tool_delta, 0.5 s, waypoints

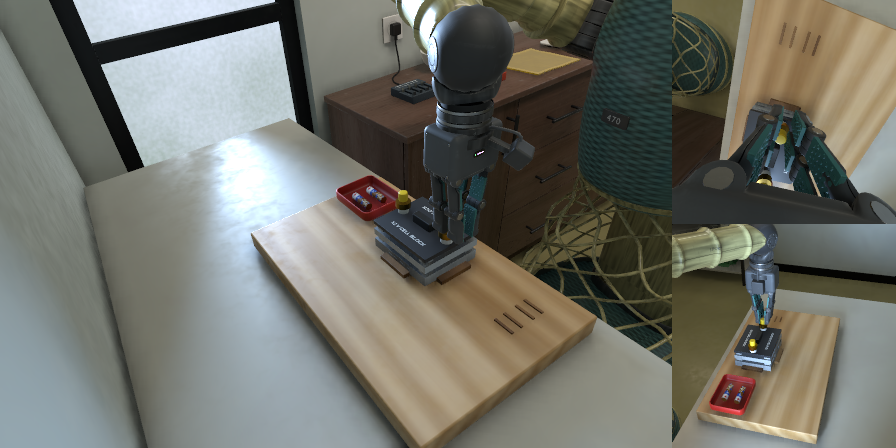R 126 373 482, -1 100 0, -85 -1 -53, 14. Camera 504, -7 60 80, 99 11 0

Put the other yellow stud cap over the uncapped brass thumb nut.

R500500501501501500512
